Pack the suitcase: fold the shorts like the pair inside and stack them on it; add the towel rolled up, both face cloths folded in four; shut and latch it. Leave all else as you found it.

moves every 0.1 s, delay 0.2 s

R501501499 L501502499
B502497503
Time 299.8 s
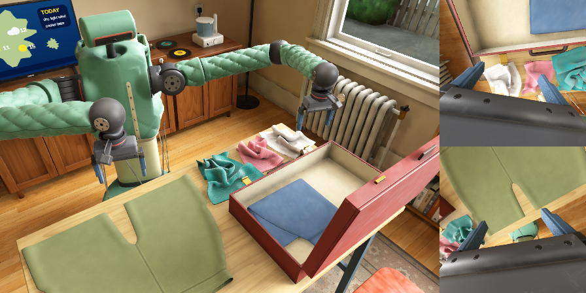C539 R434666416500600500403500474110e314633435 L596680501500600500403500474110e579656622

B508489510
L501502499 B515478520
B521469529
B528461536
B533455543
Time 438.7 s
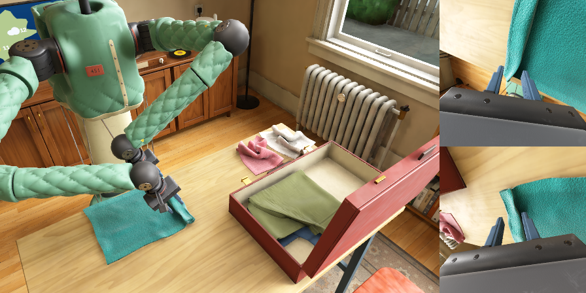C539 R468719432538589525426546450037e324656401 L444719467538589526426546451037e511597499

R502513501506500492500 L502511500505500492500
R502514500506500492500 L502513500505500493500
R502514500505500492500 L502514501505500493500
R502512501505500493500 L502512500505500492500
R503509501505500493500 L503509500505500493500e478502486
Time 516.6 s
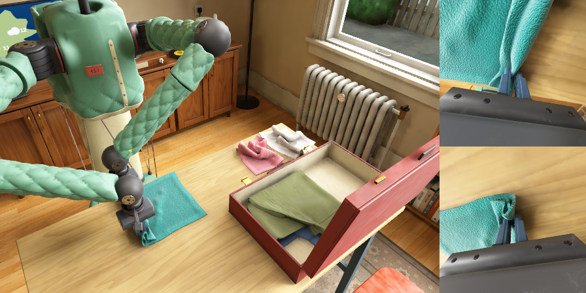C539 R438729413498600498417497444010e326632399 L419730449498600499417498445009e505594496

R504496501491500512500 L502497501492500513500
R506497502492500513500 L503497502492500512500e534518525
R506498503492500513500 L504498502492500512500e542529531
R506499503492500512500 L505499502492500512500e537527530
R506499503492500512500 L505499502492500512500e530521528
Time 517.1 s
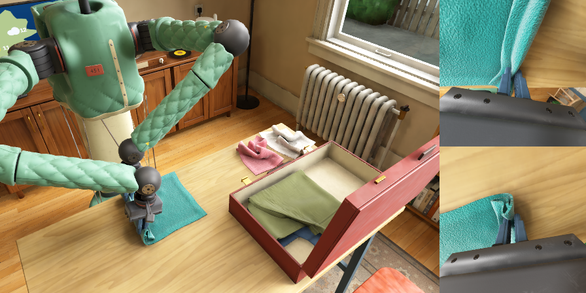C539 R440727414476596484421471447009e343626400 L419727450476596485420471447009e523602508

R506499503492500511500 L504499502492500512500e528517528
R507499503492500511500 L505499503492500512500e526520529
R508499504492500512500 L507499504493500512500e526522531
R509500505492500512500 L508500504493500512500e527522533
R509499504492500511500 L508499504492499512500e524524533
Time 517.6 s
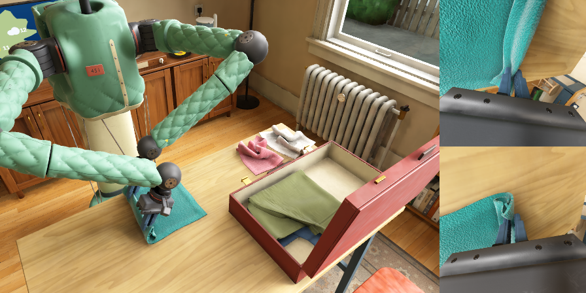C539 R443726416456585471429447453009e362624403 L422726452456585471429448453009e538614523

R508500505493500511500 L507499504492500512500e521525532
R508500504493500510500 L506500504493500511500e519522530
R508501504494499509500 L507501503494500509500e516519527
R507503504495499508500 L506503503495500508500e514520525
R507504503495500508500 L506504503495500508500e512521524
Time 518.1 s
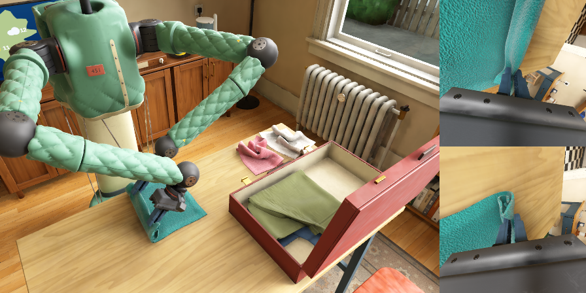C539 R447724419440570460442428462009e379623409 L426725454440570460442428461009e548624537

R508505503495500508500e525499512 L506505502495500508500
R508505504495500507500e527492514 L507505503495500507500
R508504504496500505500e524491513 L507504503497500505500
R508506505498500503500e519493511 L507506504498500504500
R507507504e513495508 L505506503
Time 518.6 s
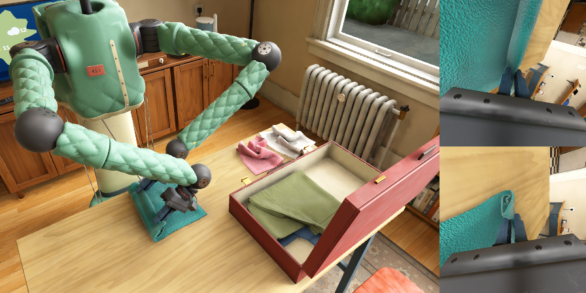C539 R451726421432557454452418468009e393623415 L430726457432557454453418468009e552630545

R507507503499500501500e510500506 L506507503
R506506503 L505506502
R504505502 L504505501500500501500
R502503500
hold
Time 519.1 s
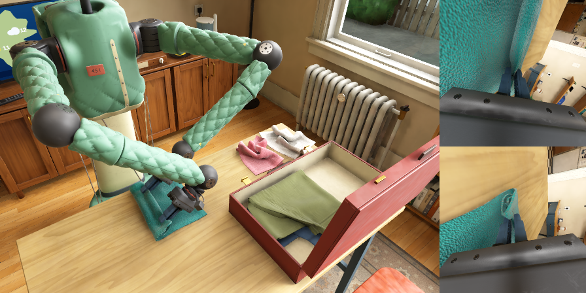C539 R455728424430555454454416470008e399624419 L432728459430555454455416469009e553629547

hold
hold
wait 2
R499502498 L499502498
hold
R499502498
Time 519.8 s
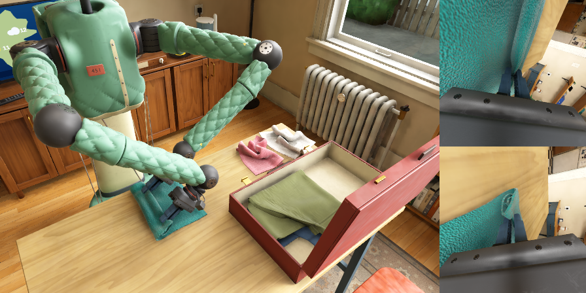C539 R455728424430555453454416470008e399624419 L433729459430555454455416469009e553629547

hold
hold
R502503499500499501500 L501501499499501500500
R503504500 L502501499
R503503500
L501502499
